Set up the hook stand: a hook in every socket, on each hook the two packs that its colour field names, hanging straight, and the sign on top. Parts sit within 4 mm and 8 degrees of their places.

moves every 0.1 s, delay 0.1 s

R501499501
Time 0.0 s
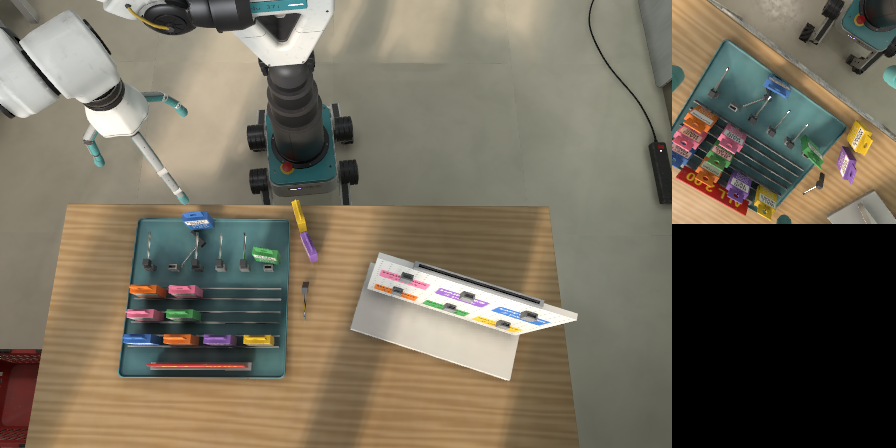C573 R422701340500600500600500509175t500404700i583548700m417548700e358628402

B500503500
B500510500
B500521500
B500532500
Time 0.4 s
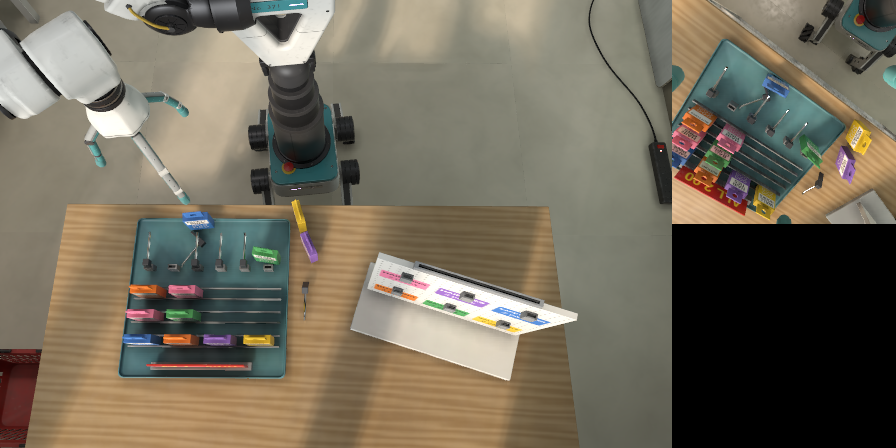C573 R424701340501600500600499509175t500404700i583548700m417548700e360628402

B500542500
B500551500
B500558500
B499562500
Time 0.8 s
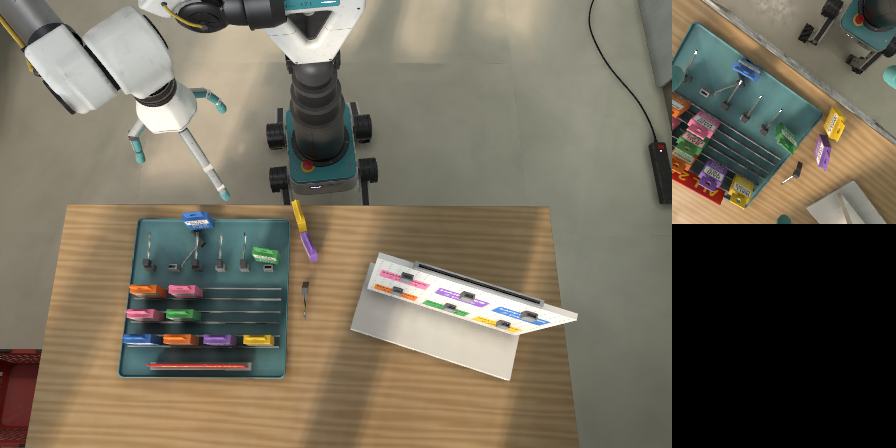C573 R443701342500600500600500510175t500404700i583548700m417548700e378627403

B499566500
B500568500
B500570500
B500569500
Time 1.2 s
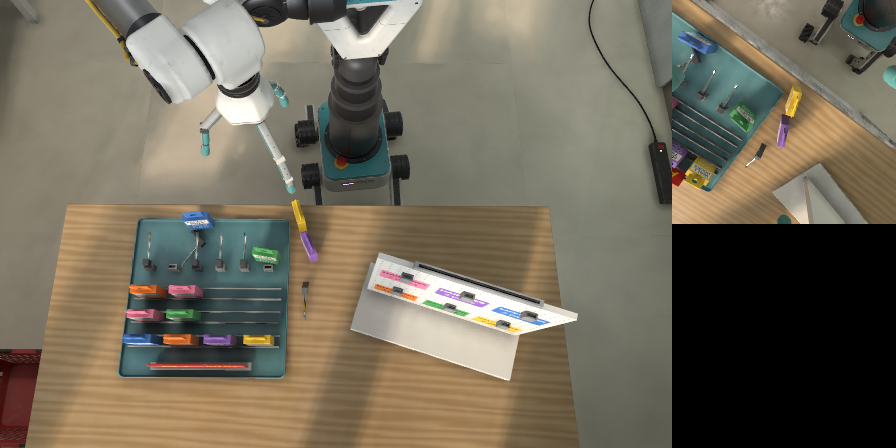C573 R472701345500600500600500510175t500404700i583548700m417548700e404627406

B500567500
B500563500
B499557501
B499550501
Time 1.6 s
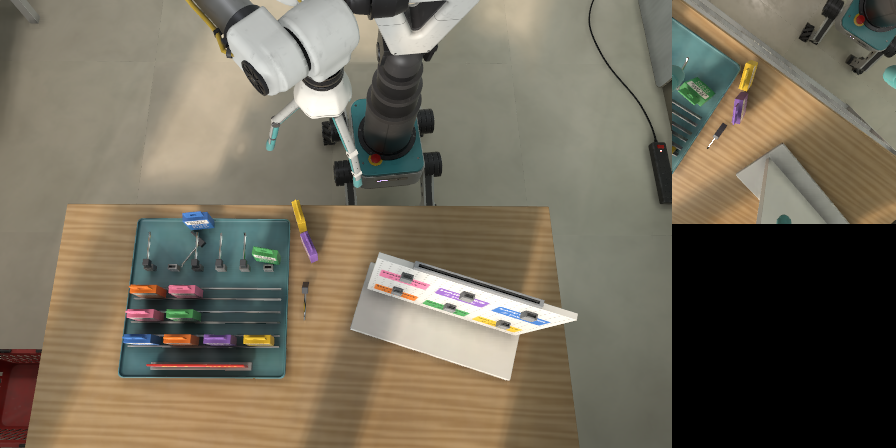C573 R499701348500600500600500510175t500404700i583548700m417548700e432628409

B500541500
B500532500
B500522500
B500512500
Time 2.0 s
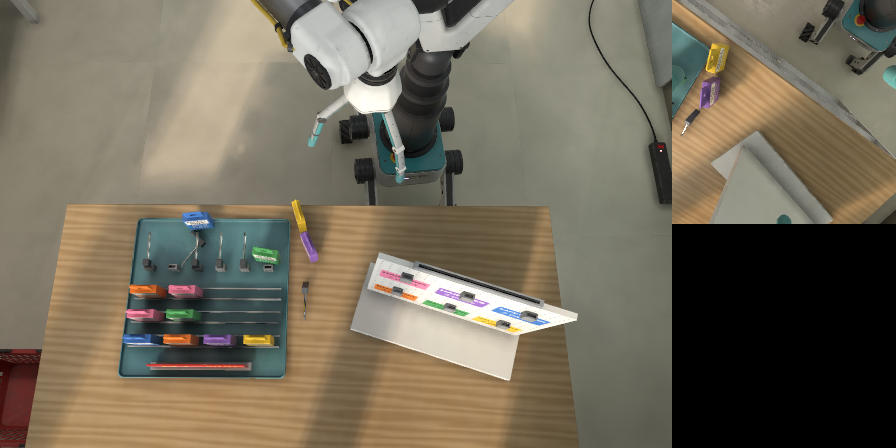C573 R516701349500600500600500510175t500404700i583548700m417548700e449629411

hold
hold
hold
hold
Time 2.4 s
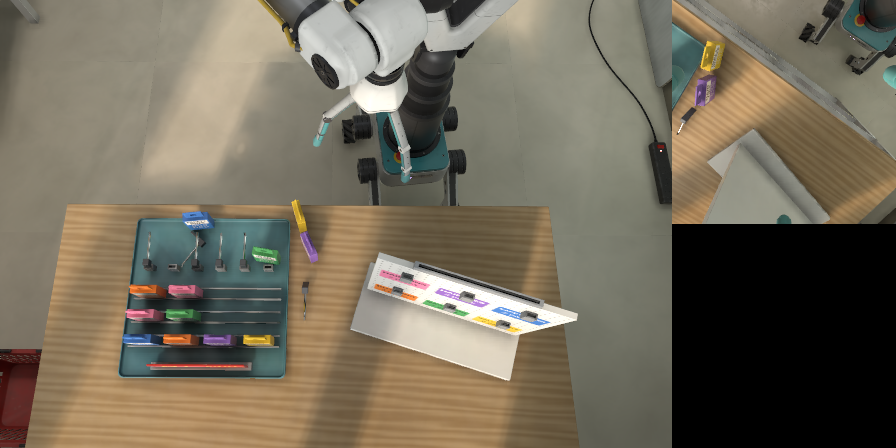C573 R516701349500600500600500510175t500404700i583548700m417548700e452629412

hold
R505498502
hold
hold
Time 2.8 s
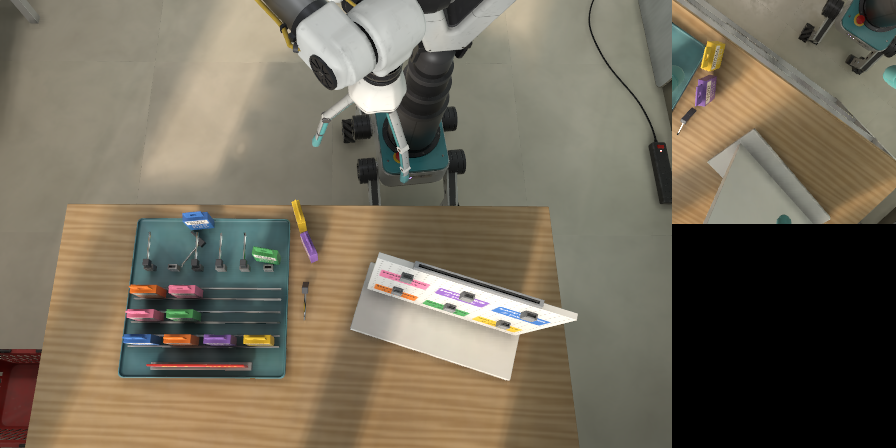C573 R517701349500600500600500510175t500404700i583548700m417548700e452628411

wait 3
R503499500500499499500
R508501497499498496500
R514502493497496491500e492509498
R521503487496494486500e489511498
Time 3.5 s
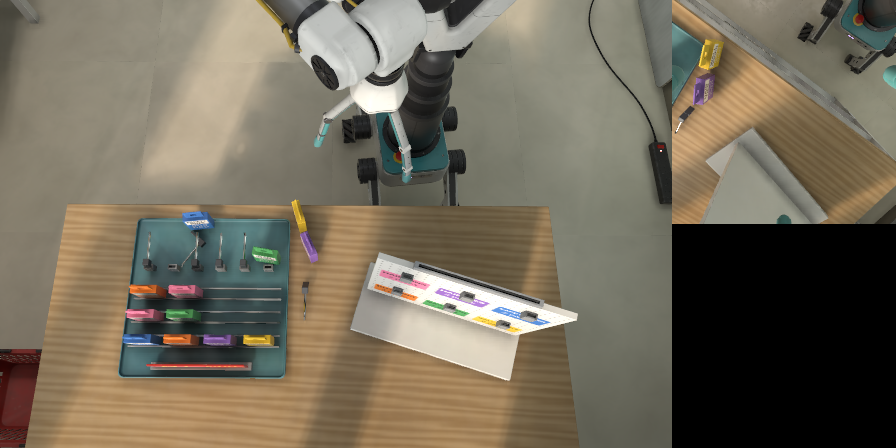C573 R518701349502600500599498511175t500404700i583548700m417548700e452628411

R528503482494492482500e487514498
R534501476491491477500e484519496
R539498470488491474500e481523496
R541492464485491470500e478527496
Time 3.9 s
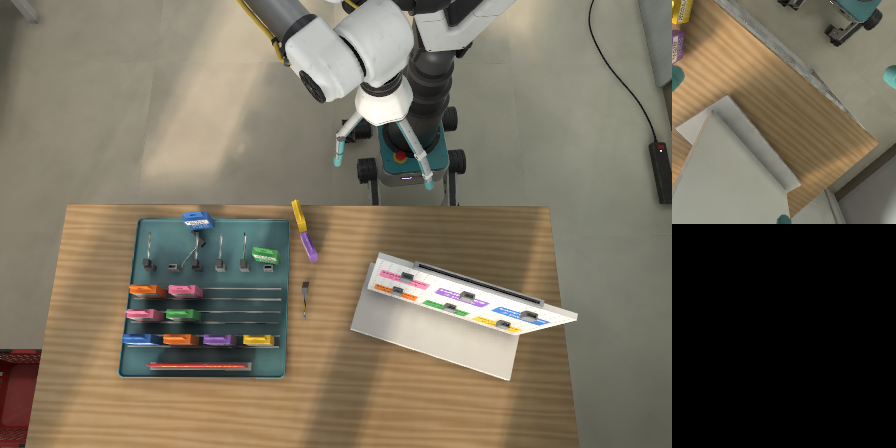C573 R527702343521598495596481519175t500404700i583548700m417548700e449632410

R539485458482493468500e477530495
R535478451478496467500e475533496
R527472444475500468500e475536496
R516468439473504469500e475538497
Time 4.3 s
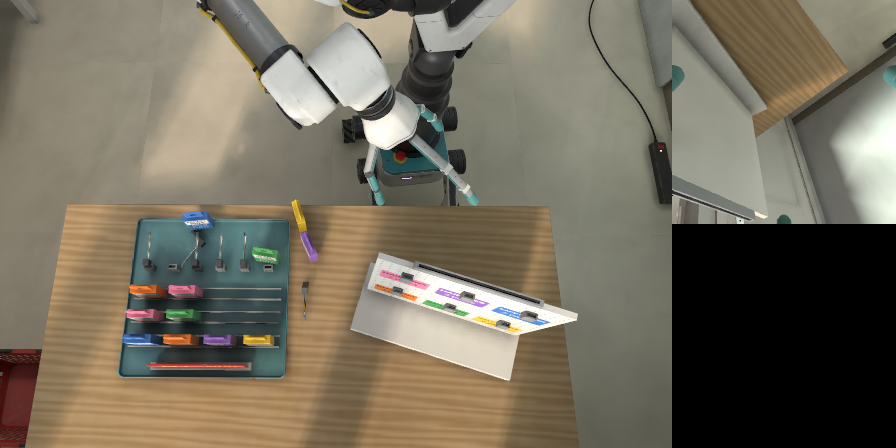C573 R543698328554582481582454534175t500404700i583548700m417548700e443640408

R502466434472509471500e476540497
R487467431471514474500e476541499
R471471431472519478500e478541500
R457478433475523483500e480541501
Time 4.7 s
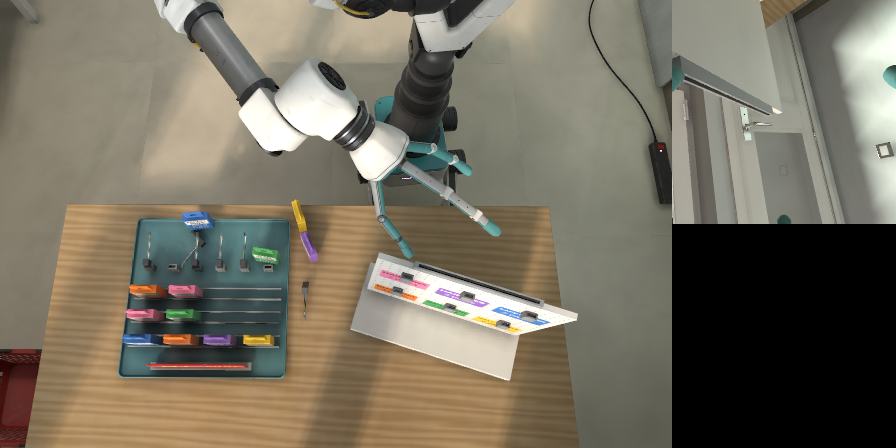C573 R546685304574550455567441546175t500404700i583548700m417548700e436651407

R446486436478526487500e482541501
R439494442482528491500
R435503451485528494500
R435509460489527497500e488533503
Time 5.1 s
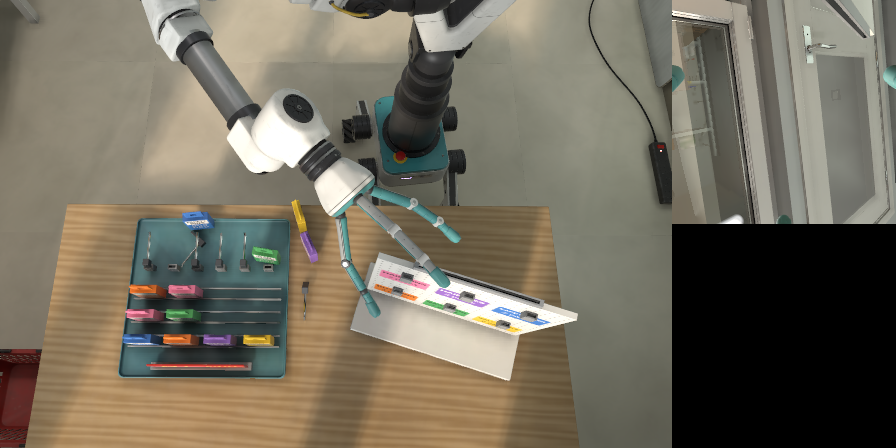C573 R529677280564522426569442543175t500404700i583548700m417548700e431663407

R439514469492525499500e490529503
R446516477495522501500e492525503
R455516484497518502500e494521502
R466513490499514502500e495517502
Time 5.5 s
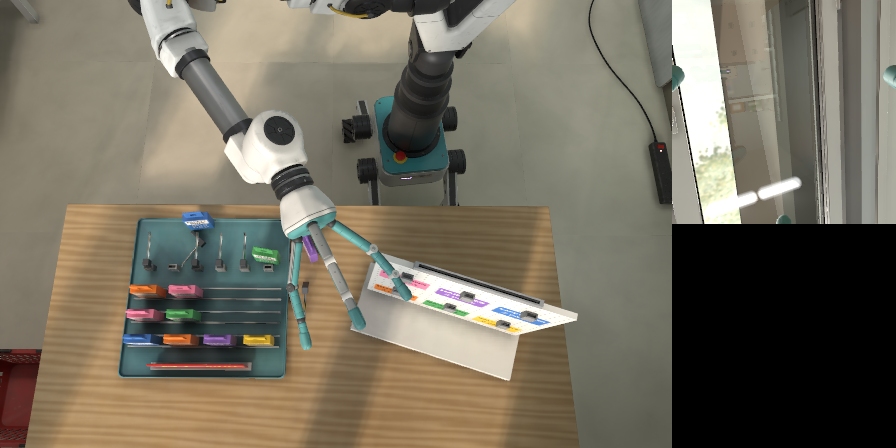C573 R506681266540511409578444527175t500404700i583548700m417548700e427671408

R478509494500509501500e497512501
hold
hold
hold
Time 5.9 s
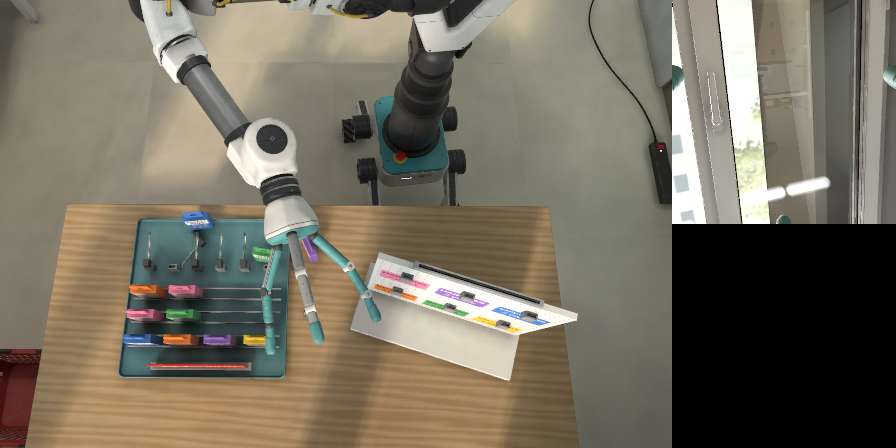C573 R495685263528511405582445518175t500404700i583548700m417548700e426675408

hold
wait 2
R502497502
R503496503
hold
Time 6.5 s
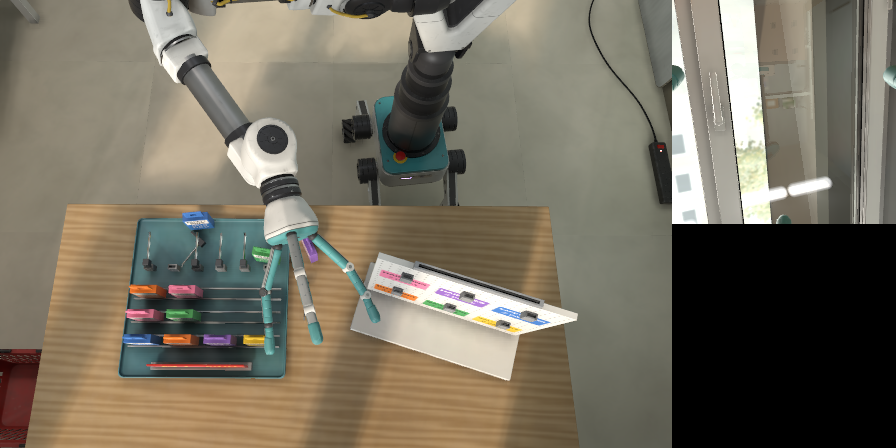C573 R495685263528511405582445517175t500404700i583548700m417548700e426675408

hold
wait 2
R502499502
R505500503500499501500
R510501505501497501500
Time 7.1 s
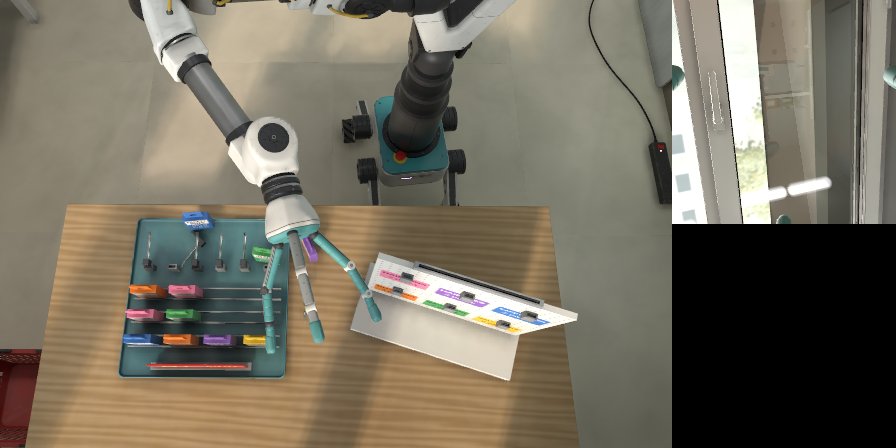C573 R496685263528511405582445517175t500404700i583548700m417548700e427675408

R515503507502495502500
R522505511504492502500e500499501
R528507514505490503500e500498501
R534507519505487504500e500497502
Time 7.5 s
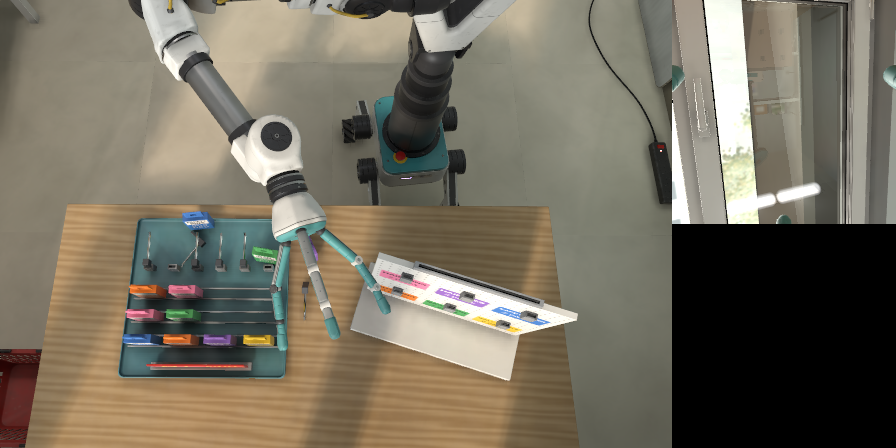C573 R501687266534515407582446521175t500404700i583548700m417548700e427673408

R539508523505485504500e501496501
R544508528505482504500e501495502
R549508534505480503500e502493502
R552505539504477502500e502491503
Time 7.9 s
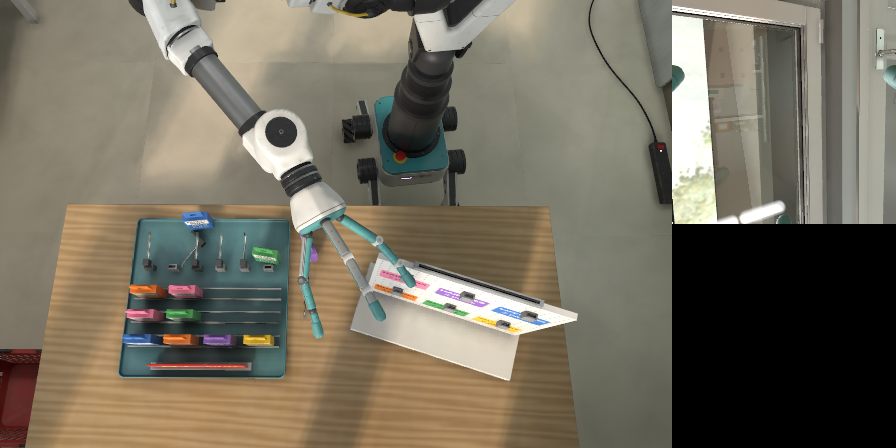C573 R515690274549522416579449532175t500404700i583548700m417548700e427671409

R555502545503475501500e503488503
R556500551502474500500e503487505
R555494556500473498500
R553488559498473495500e504485507
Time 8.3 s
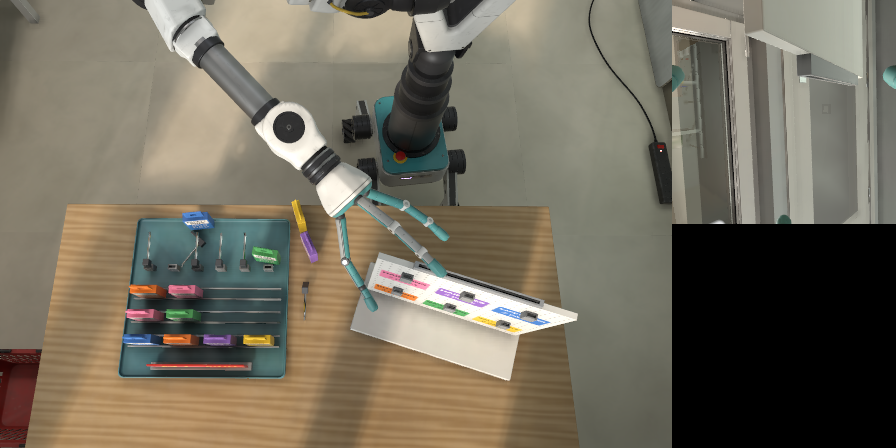C573 R535692290570525434568448552175t500404700i583548700m417548700e428667410

R547481558497475493500e504484508
R538473554495478490500e504484510
R525464544493484488500e502486515
R507458525492493487500e500492518
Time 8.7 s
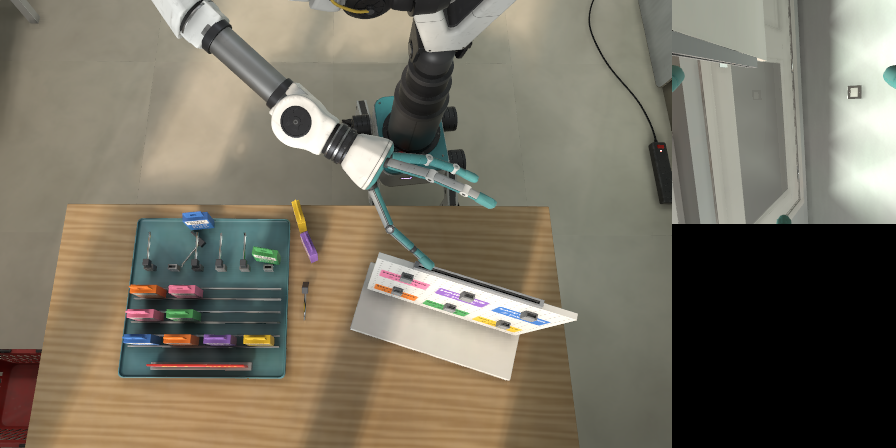C573 R551685310588516455546445570175t500404700i583548700m417548700e429663412

R485456500494505488500e496501522
R462458474497515490500e492512522
R443462456502523493500e489522520
R429468447506528494500e488529516
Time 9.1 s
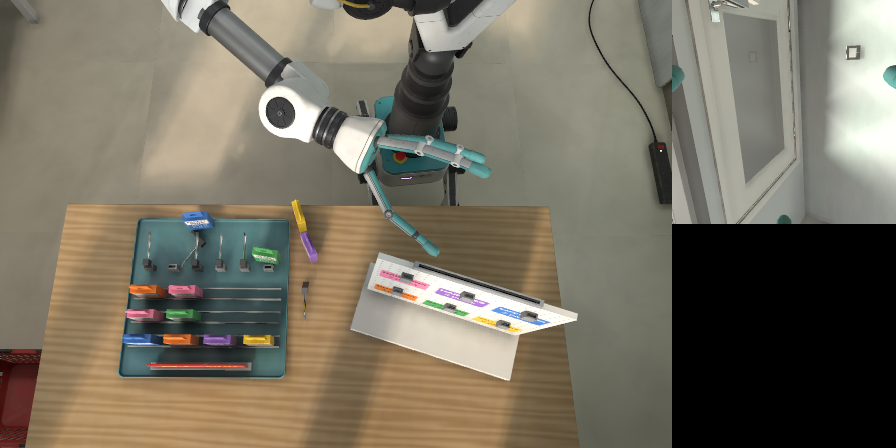C573 R545670309586501450543444571175t500404700i583548700m417548700e428662418

R419472445510530494500e488534512
R415477450513530493500e489538507
R412481456516529491500e490542501
R414486462518528489500e492540496
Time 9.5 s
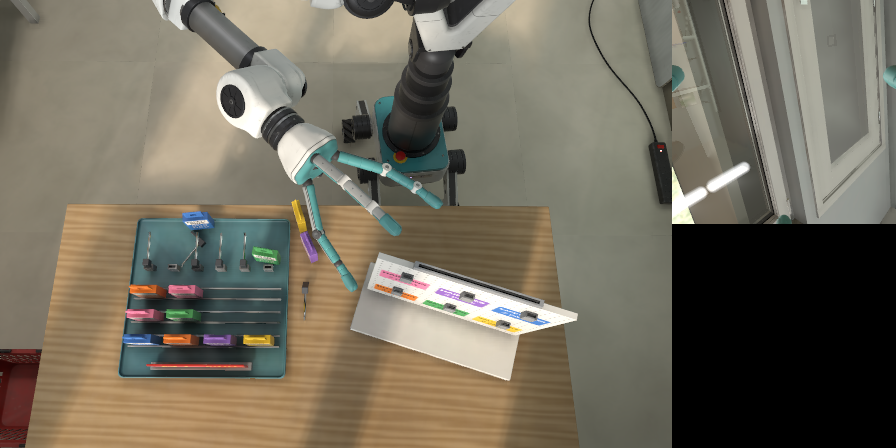C573 R516661289565503424558434547175t500404700i583548700m417548700e425672423

R419490470520526487500e494539490
R426495478521523486500e497534485
R435500485522520485500e498531482
R445504491523517486500
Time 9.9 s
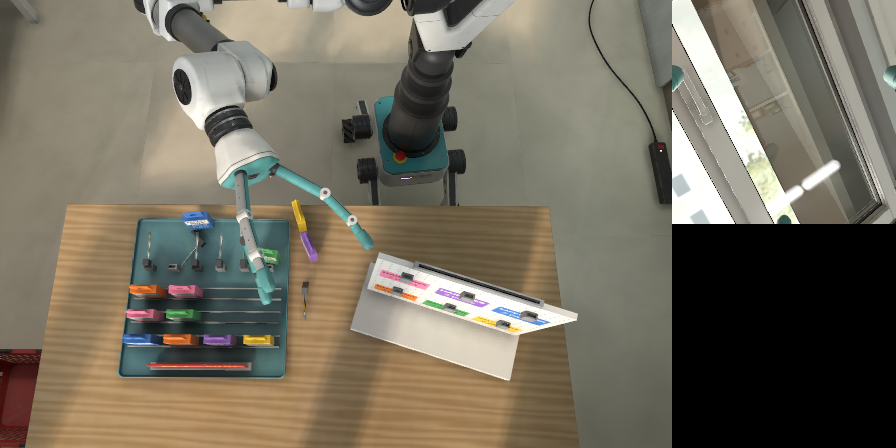C573 R486659278543514411555418513175t500404700i583548700m417548700e422686420

R456506497523514486500e503522476
R467509501524511487500
R479510505524507488500
R493510507522503491500e507507469
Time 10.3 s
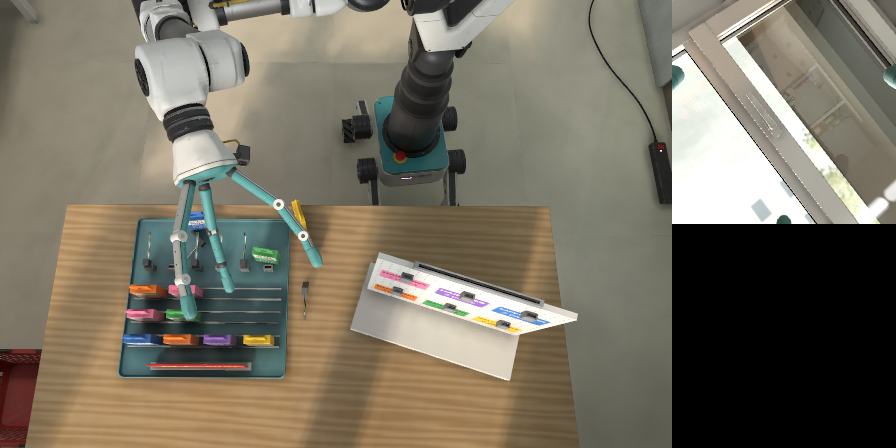C573 R470663277533532411540410482175t500404700i583548700m417548700e423695411

R508508507520498495500e509497469
R524506506517493500500e510494470
R541503503512488504500e514494462
R557503497507483509500e518493457
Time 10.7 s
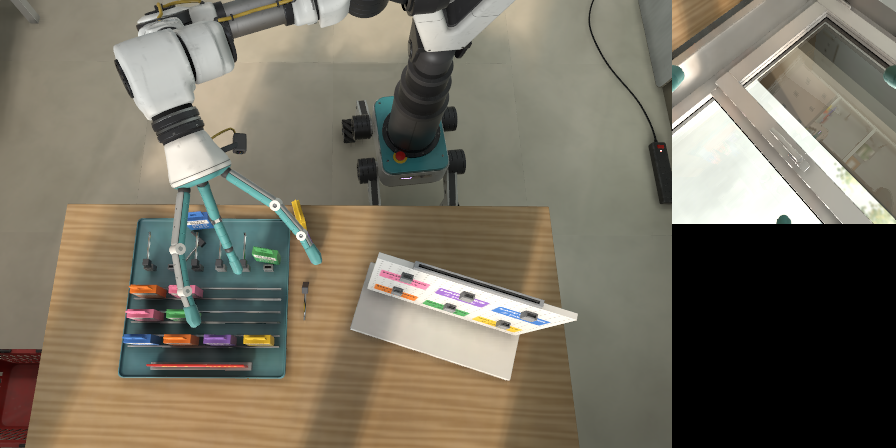C573 R473667279538549422536414464175t500404700i583548700m417548700e426697399

R571501494502479513500e520490457
R581499493498476516500e523486457
R588498494494474518500e524483460
R590497497491473519500e526478462
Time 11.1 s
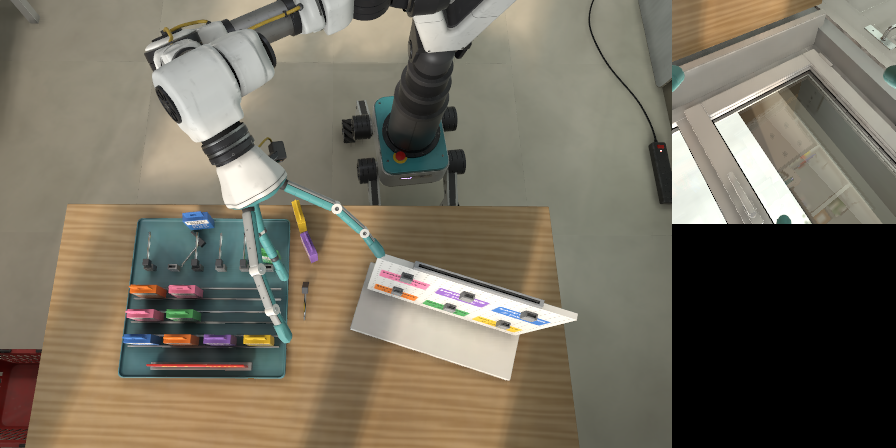C573 R497669277547558434557422473175t500404700i583548700m417548700e433693384

R589497501490473519500e524476469
R585498504489474519500e525475471
R578499507489475519500
R571500509489477518500e524473478
